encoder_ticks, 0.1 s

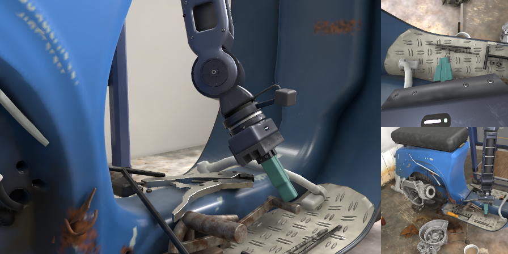R joints 89 93 -1 71 146 20 15, 195 -906 318, 19 -52 -83, -93 -36 1, 0. Camera -293 -1234 523, 64 75 -17, 76 -65 -1
3056,3110,2041,2860,3713,2275,2224,0

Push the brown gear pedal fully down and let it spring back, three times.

3058,3088,2041,2885,3715,2274,2219,1
